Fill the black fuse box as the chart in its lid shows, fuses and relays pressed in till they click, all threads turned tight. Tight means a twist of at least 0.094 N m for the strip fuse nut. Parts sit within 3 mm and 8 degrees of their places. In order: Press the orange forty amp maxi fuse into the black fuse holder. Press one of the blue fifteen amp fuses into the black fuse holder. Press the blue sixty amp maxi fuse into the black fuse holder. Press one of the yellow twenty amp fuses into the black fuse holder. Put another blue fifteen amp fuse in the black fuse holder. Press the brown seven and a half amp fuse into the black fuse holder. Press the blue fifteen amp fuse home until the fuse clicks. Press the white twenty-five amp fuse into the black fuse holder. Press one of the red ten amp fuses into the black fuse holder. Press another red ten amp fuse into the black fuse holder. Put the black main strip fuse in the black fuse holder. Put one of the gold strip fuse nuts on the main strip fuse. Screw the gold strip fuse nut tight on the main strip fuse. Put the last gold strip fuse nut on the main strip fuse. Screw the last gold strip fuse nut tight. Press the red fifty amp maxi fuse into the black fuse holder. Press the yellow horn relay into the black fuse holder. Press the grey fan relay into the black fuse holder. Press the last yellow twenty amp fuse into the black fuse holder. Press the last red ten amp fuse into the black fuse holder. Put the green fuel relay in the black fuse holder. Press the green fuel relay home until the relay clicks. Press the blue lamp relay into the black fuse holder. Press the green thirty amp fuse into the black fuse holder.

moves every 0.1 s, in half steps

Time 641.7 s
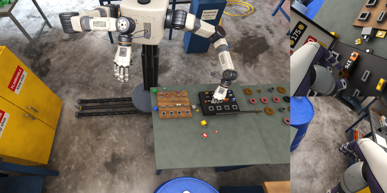C559 R478659389500600500477500403096t515488623i521606624m504606625r487607622l472604602e406623444 L623765400500600501551499586011t515471625i515435625m507455571r490460564l479461558e628695496

L500500500500480500500r500500502l500500501e503494513
L500500500500466500500
L500498500500454500500m500500501
L499500502498444499500
L499500502498440499500m500501501
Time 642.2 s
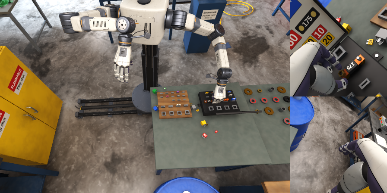C559 R478659389500600500477500403096t515488623i521606624m504606625r487607622l472604602e406623444 L623765400500600500514500599011t515471625i515435625m506455572r490460566l479461559e628695501

L498500499499440502500
L500498497499440502500m500501501
L500500500500442500500m500500501
L500500500500444500500m500500501
L500502500500456500500
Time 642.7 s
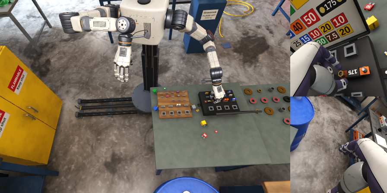C559 R478659389500600500477500403096t515488623i521606624m504606625r487607622l472604602e406623444 L623765400499600499462500593010t515471625i515435625m506456574r490460566l479461559e616710506

L500504500501470498500t500496500i500503500
L500504500501484498500t500494500i500504500
Li500505500
Lt500494500i501505500
Lt500494500i501505500
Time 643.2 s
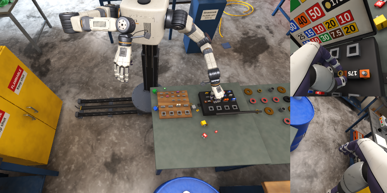C559 R478659389500600500477500403096t515488623i521606624m504606625r487607622l472604602e406623444 L623765400500600500453500588002t515465625i516440626m506456574r490460566l479461559e612715505

Lt500496500i500500499
L500502500t501490496i501510496m500500499
Lt502479491i503521491m500500497r500500497l500500498
L501502498500502500500t504470485i506531485l501500497
L500500500500510500500m500500497r500500497
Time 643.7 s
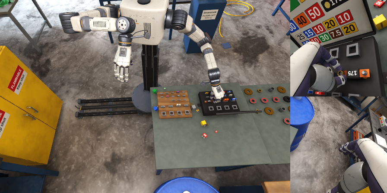C559 R478659389500600500477500403096t515488623i521606624m504606625r487607622l472604602e406623444 L623765400500600500455500589000t515463624i516442625m506456572r490460563l479461557e612715505

L500500500500522500500t503476490i505523490m500500497r500500497l501499497
L500500500500538500500t502484494i503516494m500500497r500500497
L500500500500548500500t501487496i502513496m500500497r500500497l500500498
L500500500500548500500t501487495m500500497r500500497l500500498
L500500500499540502500m500500497l500500498
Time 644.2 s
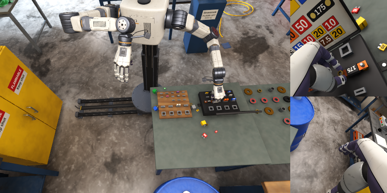C559 R478659389500600500477500403096t515488623i521606624m504606625r487607622l472604602e406623444 L623765400500600500490500599000t515464624i516441625m506456567r491460559l479460554e622703505

L500500500499526502500
L500500500500510500500t501488496i502512496m500500498r500499499l500500499
Lt501495499i501505499m500500499
Lt500501500i500499500m500500501r500500501l500500501
L500498500t500502500i500497500
L500496500t500504500i499495500
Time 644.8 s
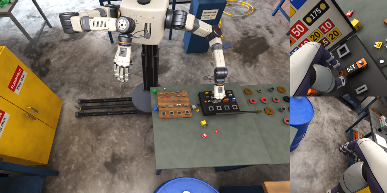C559 R478659389500600500477500403096t515488623i521606624m504606625r487607622l472604602e406623444 L623765400500600500497500600003t515466624i516440626m506456566r491460559l479460553e625699504

Lt500505500i499495500m500501503r500500502l500500502
Li499497500m500502504
Lt500502500m500501504r500500502
Lm500501503r499500502l500500502
Lm500500502
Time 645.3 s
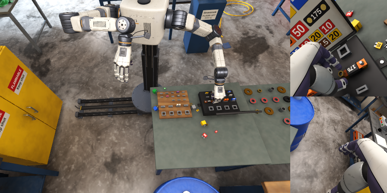C559 R478659389500600500477500403096t515488623i521606624m504606625r487607622l472604602e406623444 L623765400500600500497500600009t515471624i515435626m507458571r490460562l478460556e625699504

L500502500500498500500m500500502r500500502
L500504500500494500500t500496500i500505500m500499503r500500504l501501503
L500504500t500495500i501506500
Lt500495500i501506500
Lt500495500i501506500l500500501
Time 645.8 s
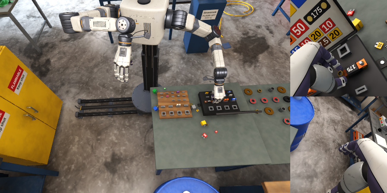C559 R478659389500600500477500403096t515488623i521606624m504606625r487607622l472604602e406623444 L623765400500600500495500600003t515466625i516440626m507457574r490460566l479461559e624700504

Lt500495500i500501500
Lt501496499i501506498
Lt502485494i503517493m500500497r500500498l500500498
Lt503474488i505528487r500500497l501500497
Lt503471486i506531484m500500497
L500500500500508500500t503471486m500500497r500500497l501499497
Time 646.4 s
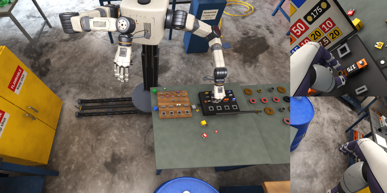C559 R478659389500600500477500403096t515488623i521606624m504606625r487607622l472604602e406623444 L623765400500600500495500600000t515464624i516442625m507457571r490460563l479461557e624700504

L500498500498522499500m500500497r500500497
L500500500500538500500m500500497l500500498
L502500501500548500500m500500497r500500497l500500498
L502500501500548500500
L500500500500540500500m500500497r500499497l500499498
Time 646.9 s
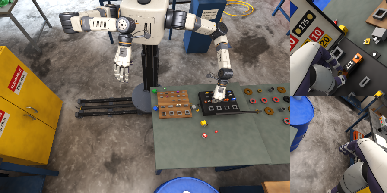C559 R478659389500600500477500403096t515488623i521606624m504606625r487607622l472604602e406623444 L623766400500600499531500595000t515464624i516442625m507456567r490460559l479460554e630690500

L500498500500526500500
L500498500500512500500t503475490i505526488m500500498l500500499
Lt501489496i502511496m500500501r500500501
Lt500501500i500499500r500501501l500500501
L500498500t500503500i500497500l500500501
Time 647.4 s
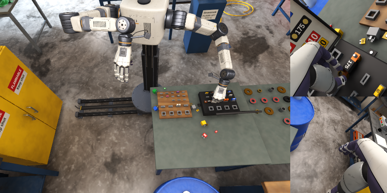C559 R478659389500600500477500403096t515488623i521606624m504606625r487607622l472604602e406623444 L623765400500600499539501592002t515466624i516441626m507456566r490460558l478460553e631690498

L500496500t500504500i499496500
L500496500t500505500i499495500m500500502r500500502l501501502
Lm500500505r500501503l501501504
Li500498500r500499505
Lm499500505r500499504l500500503
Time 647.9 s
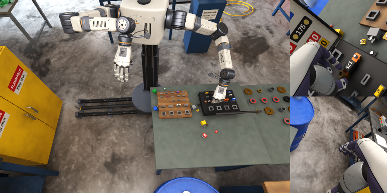C559 R478659389500600500477500403096t515488623i521606624m504606625r487607622l472604602e406623444 L623765400500600499539500592010t515471624i515435626m507456571r491460563l479461557e631690498

L500500500500498500500m499500502r500499503l500500502
L500500500500488500500m500500502l500500502
L500500500500478500500r500500502
L500500503502460501500
L499500502502446501500m500500501
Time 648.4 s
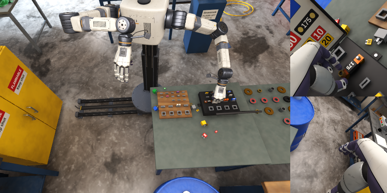C559 R478659389500600500477500403096t515488623i521606624m504606625r487607622l472604602e406623444 L623765400500600500518500598010t515471624i515435626m507457574r491460566l479461559e631690500

L500500500500438500500e469552528
L500500497498434499500
L501500498498434499500
L500500500500436500500
L500502500500448500500
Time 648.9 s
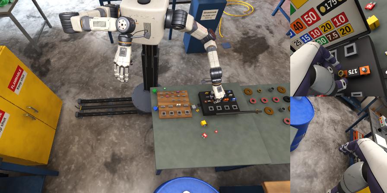C559 R478659389500600500477500403096t515488623i521606624m504606625r487607622l472604602e406623444 L623765400499600499461500592010t515471624i515435626m507457574r491460566l479461559e618708505

L501504498501466498500t500497500i500504500
L501504498501482498500t500496500i500506500
Li500506500
Lt500496500i501506500
Li500502499
Lt500499500i500501499
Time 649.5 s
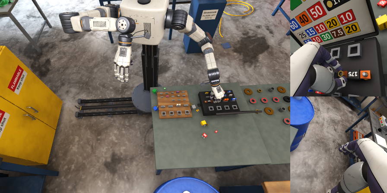C559 R478659389500600500477500403096t515488623i521606624m504606625r487607622l472604602e406623444 L623765399500600500451500587003t515467624i516441626m507457574r491460566l479461559e614713504

Lt501492497i502512496m500500499r499500499
Lt502481493i504523491m500500497r500500497l500500498
Lt503471487i506532484r500500497l501500497
L499500502500508500500m500500497r500500497
L497500500500518500500t505472487m500500497r500500497l501499498
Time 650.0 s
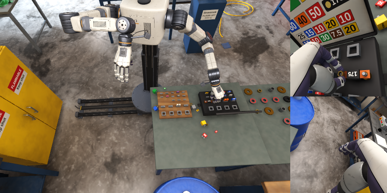C559 R478659389500600500477500403096t515488623i521606624m504606625r487607622l472604602e406623444 L623766399500600500454500589000t512465623i517444625m507456571r490460562l479461556e614713504

L500500503500528500500t507472488i504529485m500500497r500500497l500500498
L500498503500536500500t508472488m500500497r500500497l500500498
L500500503500536500500m500500497r500500497l500500498
L502500501500532500500
L500500503500522500500t507472487m500500497r500499498l500499498
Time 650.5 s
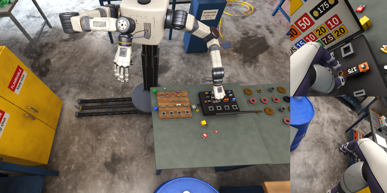C559 R478659389500600500477500403096t515488623i521606624m504606625r487607622l472604602e406623444 L623765399500600500482501598000t514465624i517444625m507456566r490460559l479460553e622703505

Lt506476490i504526488
Lt502490497i501511496m500500499l501500500
Lt499501500i500499500m500500502r500501501l500501501
L499498502t499503500i500498500
L500496500t500505500i500496500
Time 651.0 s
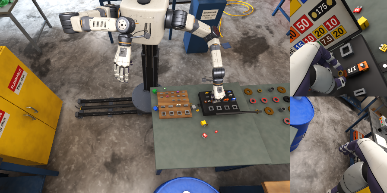C559 R477659389500600500477500403096t515488623i521606624m504606625r487607622l472604602e406623444 L623765400500600500483500599003t513467624i516440626m507456567r491460559l478460553e623701505

Lt501506500i499495499m500500502r500500502l500500502
L500498500t501503500i499495499m500500502r500500502
Li499497500m500500502r499499504l500499504
Lm500500502r500500504l500500503
Lt501500501m500500502r500500504l500500503
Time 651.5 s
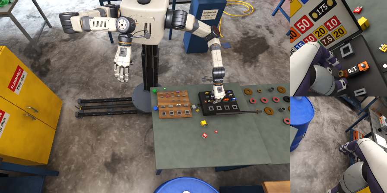C559 R478659389500600500477500403096t515488623i521606624m504606625r487607622l472604602e406623444 L623765400500600500483500599010t514471624i515435626m507456569r490460563l478460557e623701505

L500500500500504500500m499500502r500500502
L500500500500510500500m499500502r500500502
L501500498500512500500m500500502l501500501
L501502498500512500500t500496500i500505500m500500503l501501501
L500504500t500494500i500506500m500500503
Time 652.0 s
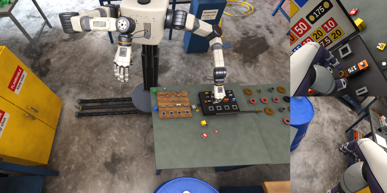C559 R478659389500600500477500403096t515488623i521606624m504606625r487607622l472604602e406623444 L623765399500600500492500600007t515469625i515437626m506457573r490460566l479461559e625698504

Li501506500
Lt500495500i501506500
Lt500497499i500504499
Lt501486495i502515494m500500498r500499498l500499499
L500500500t503475489i505525488m500500497r500500497l500500497
Lt504470486i506530485m500500497l501500497
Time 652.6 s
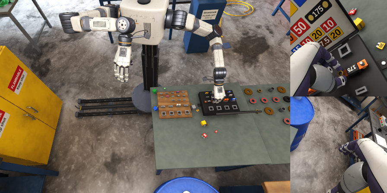C559 R478659389500600500477500403096t515488623i521606624m504606625r487607622l472604602e406623444 L623766399500600500492500600000t515465624i516442625m506456573r490460564l479461558e626698504

L500498500500502500500m500500497r500500497l501500497
L500498500500512500500m500500497r500500497
L500498500500524500500m500500497l500500498
L499500502502538501500m500500497r499500497l500500498
L500500500502548501500
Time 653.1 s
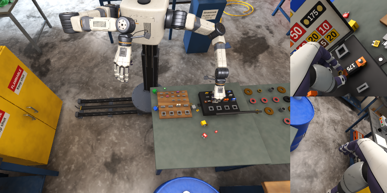C559 R478659389500600500477500403096t515488623i521606624m504606625r487607622l472604602e406623444 L623766400500600500509500600000t515464624i516442625m506456568r490460560l479461554e630691501

L500498500500546500500i506530485m500500497r500499497l500499498e514478477
L500498500500540500500
L499498502500526500500m500500497r500499498l500499498
L499498502500512500500t503475489i505526488
Lt501489496i502511496m500500499l501500500
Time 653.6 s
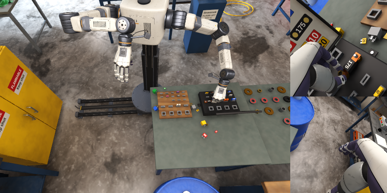C559 R478659389500600500477500403096t515488623i521606624m504606625r487607622l472604602e406623444 L623765400500600500537500593000t515464624i516442625m506456565r490459557l478459552e632688497

Lt500501500i500499500m500500502r500500501l500501501
Lt500503500i500497500m500500502
L500496500t500504500i499496500l500500501
L500496500t500506500i499495499m500500502r500500502l500500503
Lt500504500m500500502r500502503
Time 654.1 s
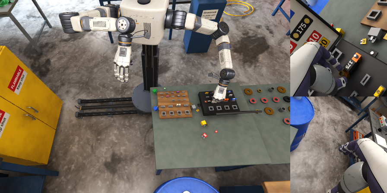C559 R478659389500600500477500403096t515488623i521606624m504606625r487607622l472604602e406623444 L623765400500600500537500593007t515469624i515438625m507456567r490459558l478460553e632688497

L500500500i500498500m500500502r500501505
Lm500500502r500500504l500500502
L500500500500498500500m500500502r500499503
L500500500500490500500m500500502r500499503l500500502
L500500500500478500500m500500502r500500502
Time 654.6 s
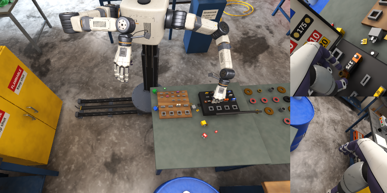C559 R478659389500600500477500403096t515488623i521606624m504606625r487607622l472604602e406623444 L623765400500600500534500594010t515471624i515435625m507456570r490460564l478460557e632688498

L499500502500460500500m500500502r500500502l500500502
L499500502500444500500m500500502l501501502e483528527
L498500499500436500500m500500502
L500498497498432499500m499500502
L501498498498434499500
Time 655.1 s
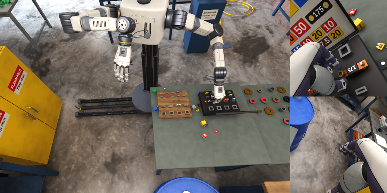C559 R478659389500600500477500403096t515488623i521606624m504606625r487607622l472604602e406623444 L623765400500600500485500599010t515471624i515435625m507456573r490460566l479461559e625698504

L501500498500438500500m500500501
L500502500500450500500m500500501
L500504500500464500500t500498500i500504500
L500504500500482500500t500496500i500505500
Li500505500
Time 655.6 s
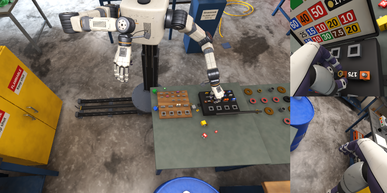C559 R477659389500600500477500403096t515488623i521606624m504606625r487607622l472604602e406623444 L623765400499600499448500586007t515469624i515438626m506456574r490460566l479461559e614713504

Lt500496500i501506500
Lt500496500i500501500
Lt500496500
Lt501500500i500502499
Lt501492497i502513496m500500499r500500499l500500499
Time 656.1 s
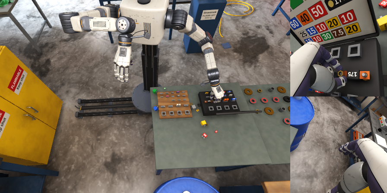C559 R478659389500600500477500403096t515488623i521606624m504606625r487607622l472604602e406623444 L623765400500600499448500586003t515466624i515440626m506456574r490460566l479461559e614713504

Lt502480492i504524490m500500497r500500497l500500498
L500502500500498500500t504471487i507532484l501500497
L500500500500500500500i504531484m500500497r500500497
L500500500500508500500t508474488i501527486m500500497r500500497l501499497
L502500501501518498500t510473488i504527487m500500497
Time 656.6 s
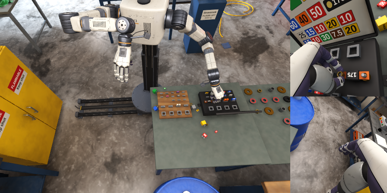C559 R477659389500600500477500403096t515488623i521606624m504606625r487607622l472604602e406623444 L623765399499600499451500587000t511464623i517444625m506456570r491460562l479461555e615712504

L503500503501528498500t511471487i505528486m500500497r500500497l500500498
L503500503500536500500m500500497r499500497l500500498
L502500501500536500500m500500497l500500498
L502500501500532500500t507472487m500500497r500499497l500499498
L502500501500520500500
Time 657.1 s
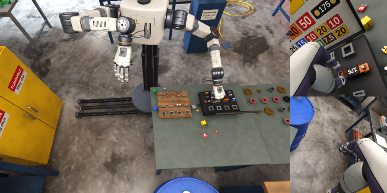C559 R478659389500600500477500403096t515488623i521606624m504606625r487607622l472604602e406623444 L623765399500600500479500598000t516465624i516443625m506456565r490460558l479460552e622702505

L499500502t504475489i505525488m500500498r500499499
Lt501489497i502511496m500500499r500500501
Lt499501500i500499500m500500501r500501501l500501501
L500498500t500503500i500498500
L500496500t500505500i499496500
Lt500506500i499495499m500500502r500500502l500500502
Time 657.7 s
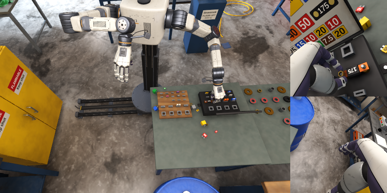C559 R478659389500600500477500403096t515488623i521606624m504606625r487607622l472604602e406623444 L623765399500600500480500598005t516468624i516440626m506456566r491460558l479461553e623701505

Lt499503500i499495499m500500502
Lt500501500i500497500m500502505r499499505l500500504
Lr500500504
Lm500501504r500501503l500500503
L500502500500496500500r500500502
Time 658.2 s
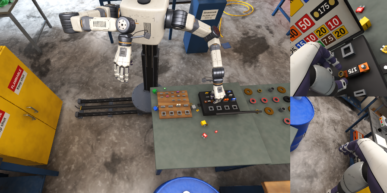C559 R478659389500600500477500403096t515488623i521606624m504606625r487607622l472604602e406623444 L623765399500600500480500598009t515471624i515435626m506458571r490460563l478461557e623701505

L500504500500490500500t500498501i500504500m500499503r500500503l501500503
Lt500496501i500505500
L500500500500496500500t500496500i500505500
Lt500494500i501506500
Lt500495500i501506500
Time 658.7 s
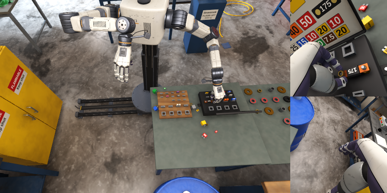C559 R478659389500600500477500403096t515488623i521606624m504606625r487607622l472604602e406623444 L623765400500600500475500597003t515467625i516440626m506457574r490460566l479461560e622703505

Lt500497500i500501500
Lt500491496i501511496r500500499l500500499
Lt502479491i504522490m500500497r500500497l500500497
L500502500500502500500t503470486i506531484
L499500502500510500500m500500497r500500497l501500497
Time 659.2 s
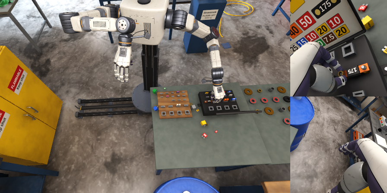C559 R478659389500600500477500403096t515488623i521606624m504606625r487607622l472604602e406623444 L623765399500600500476500597000t515464624i516443625m506457571r490460564l479461557e622703505

L499500502500522500500m500500497r500500497l501499498
L499500502500538500500t504471487m500500497r500500497l501499498
L500500503500550500500m500500497r500500497l500500498
L502500501500548500500e537436474
L502500501500540500500t506471487m500500497r500500497l500500498e518468481
